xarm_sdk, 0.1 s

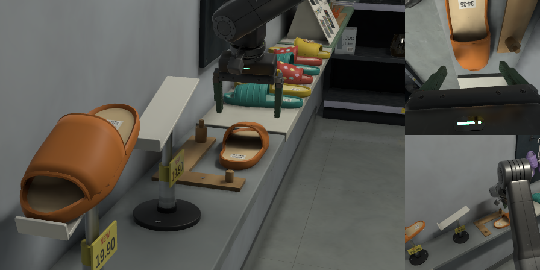R 232 -618 84, -18 -21 -96, 78 -63 0, 110. Camera 900 554 464, -41 -86 -31, -90 43 2
arm.set_servo_cartesian([231.6, -618.4, 84.5, -179.7, 16.1, 51.3])
arm.set_gripper_position(850)

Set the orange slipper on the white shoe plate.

arm.set_servo_cartesian([231.5, -617.7, 71.7, -179.7, 16.1, 51.4])
